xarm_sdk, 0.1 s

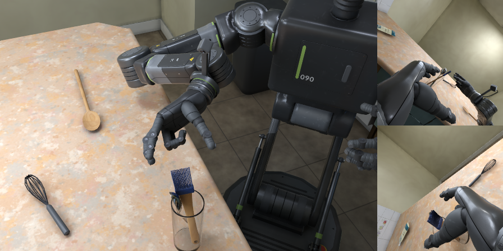R 520 -214 221, 83 52 -19, 50 -85 -17, 96, tips 16 -12 123, 24 106 124, 6 106 125, -10 40 66, -21 39 59. L 378 83 274, -9 -99 -14, -100 9 -2, 96, tips 15 12 123, 21 -106 124, 4 -106 125, -13 -107 122, -28 -104 102. Camera 958 -12 773, -65 -28 -71, -40 92 1
right.set_servo_cartesian([519.8, -213.9, 221.2, -138.5, -75.4, -10.3])
right.set_gripper_position(850)
right.move_thumb(15.6, -11.6, 123.0)
right.move_index(23.8, 105.8, 124.0)
right.move_middle(6.3, 105.9, 125.0)
right.move_ring(-10.2, 40.4, 65.7)
right.move_little(-21.2, 39.4, 59.3)
left.set_servo_cartesian([377.9, 83.4, 274.0, -173.3, -81.7, -101.8])
left.set_gripper_position(850)
left.move_thumb(15.0, 11.9, 123.1)
left.move_index(21.1, -105.6, 124.2)
left.move_middle(4.0, -106.2, 125.3)
left.move_ring(-12.6, -106.9, 121.5)
left.move_little(-28.2, -104.4, 102.2)

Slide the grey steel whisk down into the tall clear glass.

right.set_servo_cartesian([517.9, -219.3, 225.5, -145.6, -74.1, -2.5])
right.set_gripper_position(722)
right.move_thumb(14.6, 1.7, 124.1)
right.move_index(23.8, 92.2, 125.1)
right.move_middle(6.3, 93.8, 125.0)
right.move_ring(-10.3, 40.2, 65.7)
right.move_little(-21.0, 39.7, 59.2)
left.set_servo_cartesian([378.1, 83.5, 273.9, -173.0, -81.7, -102.0])
